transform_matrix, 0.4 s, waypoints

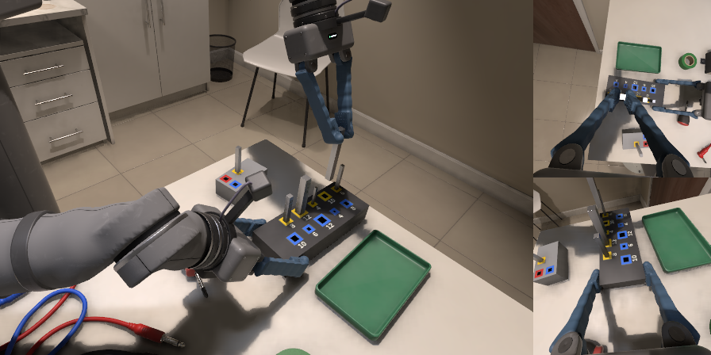R 669 -88 25, 39 66 -64, 86 -51 0, 80. L 717 47 167, 41 -24 -88, -50 -86 0, 9. Camera 735 -448 465, -19 75 -64, 95 30 7
right matrix: 0.332 0.859 0.390 0.669 0.551 -0.512 0.659 -0.088 0.766 -0.003 -0.643 0.025; gripper: 0.080
left matrix: 0.763 -0.504 0.406 0.717 -0.445 -0.864 -0.236 0.047 0.469 -0.001 -0.883 0.167; gripper: 0.009

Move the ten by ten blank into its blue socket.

right matrix: 0.332 0.859 0.390 0.670 0.552 -0.512 0.658 -0.088 0.765 -0.003 -0.644 0.025; gripper: 0.070
left matrix: 0.732 -0.510 0.452 0.687 -0.329 -0.845 -0.422 -0.049 0.597 0.160 -0.786 0.158; gripper: 0.000
